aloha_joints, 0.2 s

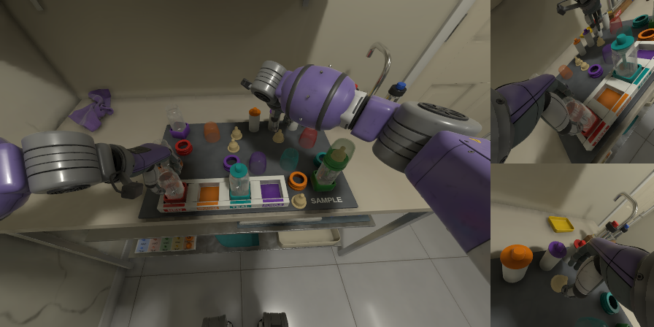R joints 99 22 -80 73 36 -95 100, 638 -149 75, 0 0 -100, 64 -77 0, 42, tips 15 18 124, 24 75 125, 6 75 125, -10 40 66. L joints 111 71 -102 139 42 -59 62, 416 175 106, 1 0 -100, -94 33 -1, 44, tips 15 -17 124, 24 -75 126, 6 -76 125, -10 -43 55. Torso joints 415. Base. Head -3 53. Camera 166 -4 488, 61 -3 -80, -5 -100 0
[1.940, 1.237, -1.778, 2.422, 0.733, -1.025, 1.086, 0.46, 0.015, -0.017, 0.124, 0.024, -0.075, 0.126, 0.006, -0.076, 0.125, -0.010, -0.043, 0.055, 1.724, 0.378, -1.388, 1.281, 0.627, -1.662, 1.741, 0.44, 0.015, 0.018, 0.124, 0.024, 0.075, 0.125, 0.006, 0.075, 0.125, -0.010, 0.040, 0.066, 0.415, 0.000, 0.000, 0.000, -0.048, 0.920]

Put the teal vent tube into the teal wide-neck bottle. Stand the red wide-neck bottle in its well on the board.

[1.935, 1.233, -1.777, 2.423, 0.723, -1.034, 1.104, 0.31, 0.015, -0.018, 0.124, 0.024, -0.075, 0.126, 0.006, -0.075, 0.125, -0.010, -0.043, 0.055, 1.707, 0.369, -1.393, 1.262, 0.615, -1.642, 1.746, 0.44, 0.015, 0.018, 0.124, 0.024, 0.076, 0.125, 0.006, 0.076, 0.125, -0.010, 0.040, 0.066, 0.415, 0.000, 0.000, 0.000, -0.048, 0.919]
